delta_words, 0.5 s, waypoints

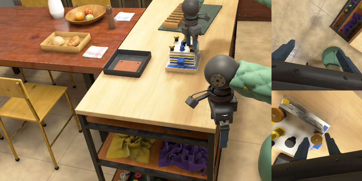R 188 783 1368, 0 100 0, 46 1 -89, 42. L 165 666 648, 0 100 0, 0 0 100, 110. Base. Camera 927, -8 60 80, 99 13 0

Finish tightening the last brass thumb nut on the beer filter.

R right 0 tipaway 0 close 42 L right 0 tipaway 0
